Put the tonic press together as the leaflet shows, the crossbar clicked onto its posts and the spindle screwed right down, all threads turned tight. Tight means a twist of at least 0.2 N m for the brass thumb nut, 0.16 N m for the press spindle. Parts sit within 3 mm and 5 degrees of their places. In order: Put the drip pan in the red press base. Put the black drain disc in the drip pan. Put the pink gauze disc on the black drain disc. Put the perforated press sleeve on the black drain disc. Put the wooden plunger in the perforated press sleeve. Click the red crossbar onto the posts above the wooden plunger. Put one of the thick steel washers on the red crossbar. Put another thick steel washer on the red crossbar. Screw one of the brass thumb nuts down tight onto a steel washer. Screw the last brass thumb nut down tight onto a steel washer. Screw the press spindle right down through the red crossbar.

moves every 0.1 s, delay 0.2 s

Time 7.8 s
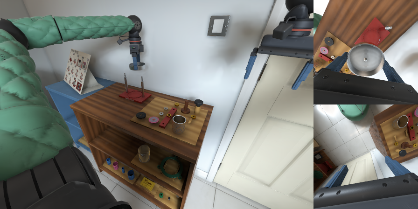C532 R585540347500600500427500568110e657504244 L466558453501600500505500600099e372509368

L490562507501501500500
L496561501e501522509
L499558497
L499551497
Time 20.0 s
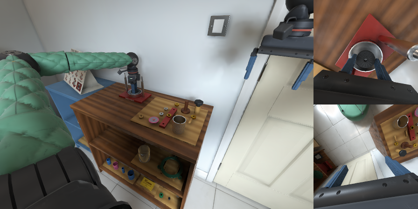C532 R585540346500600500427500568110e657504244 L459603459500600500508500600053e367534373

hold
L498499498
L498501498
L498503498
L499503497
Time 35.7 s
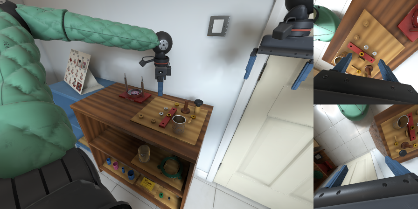C532 R585540347500600500427500568110e657504244 L505573395500600500508500600078e382497370

L533522454
L529529460
L519529473
L509524486
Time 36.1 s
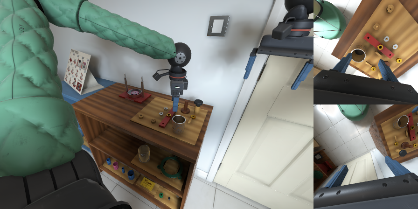C532 R585540347500600500427500568110e657504245 L520582375500600500508500600078e399484373

L503517494
L501510498500500500500
L500504498
hold
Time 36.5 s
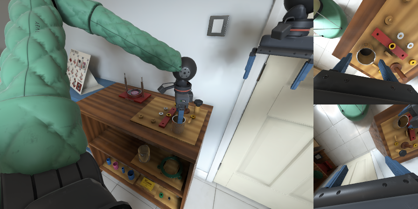C532 R585540347500600500427500568110e656504245 L524592369500600500508500600078e409481376

hold
hold
L500499500
hold
hold
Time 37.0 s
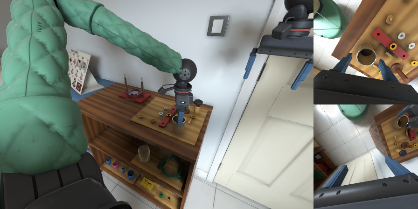C532 R585540347500600500427500568110e656504245 L524592369500600500508500600078e410481376

L500498498
hold
L501499499
L501499499
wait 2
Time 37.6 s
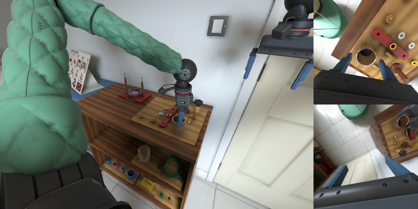C532 R585540347500600500427500568110e656504245 L524593370500600500508500600078e411481377

hold
L500500499
L500503500
L500504500
L500504499
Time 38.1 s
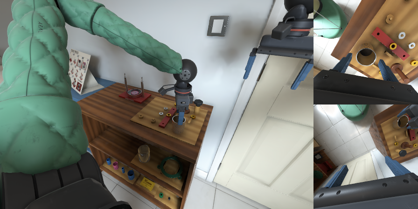C532 R585540347500600500427500568110e656504245 L524593370500600500508500600078e411481377

L500504498
L500505498
L500505499
L500504499
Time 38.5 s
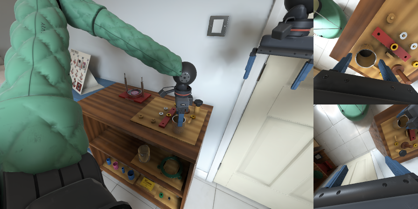C532 R585540347500600500427500568110e656504245 L524596370500600500508500600078e412482377

L500504499
L500504498
hold
hold
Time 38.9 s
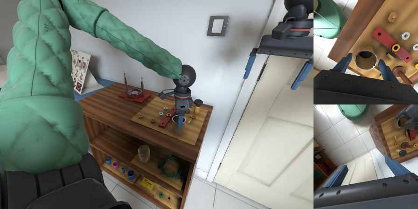C532 R585540347500600500427500568110e656504245 L524598370500600500508500600078e413482378

L500499499
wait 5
L500498500
hold
hold
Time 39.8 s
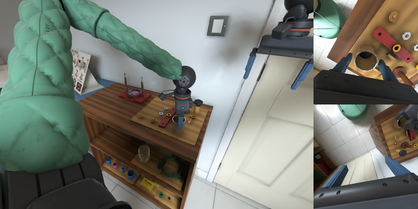C532 R585540347500600500427500568110e656504245 L524599370500600500508500600078e414482379

hold
L500499498500500500479
hold
hold
hold
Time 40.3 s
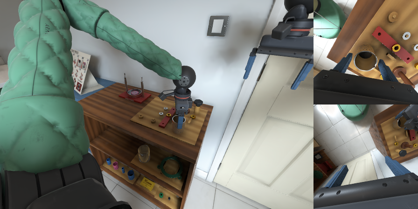C532 R585540347500600500427500568110e656504245 L524599370500600500508500600066e414483379

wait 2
L499486500
L497471503
L490457511
L483451521
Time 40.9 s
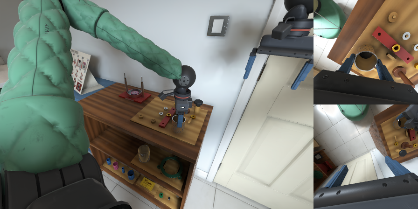C532 R585540347500600500427500568110e656504245 L524597370500600500508500600061e413482378

L475453531
L470458540
L466466545
L465471548
